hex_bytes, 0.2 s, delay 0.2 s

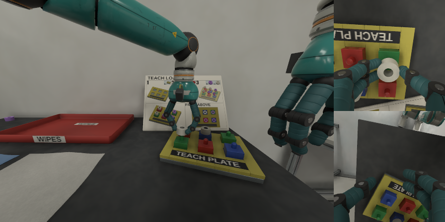R 220 89 161, -1 100 1, -97 -1 -23, 44, tips 0 -31 145, 12 30 147, -12 30 147. L 48 147 337, 0 100 0, -95 0 30, 27, tips 0 23 145, 12 -21 147, -12 -22 147. Base. Head 5 15. Camera 235, 0 26 97, 100 0 0

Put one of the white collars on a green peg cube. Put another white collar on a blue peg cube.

800800800800800800A7180080080080080080080080080080C7FC833800800800E75800800800800800800800800800800800800800800
